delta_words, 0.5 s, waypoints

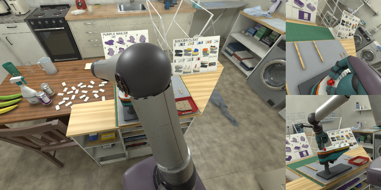R -101 540 516, 0 100 -1, 72 0 70, 21, tips 15 29 124, 24 65 125, 6 65 125, -10 41 62, -22 40 56. Base. Camera 770, 0 76 65, 100 0 0

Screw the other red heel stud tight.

R up 1 near 1 ccw 35 open 1t499500500i500499500m500500500r500500503l501500504 B500500500
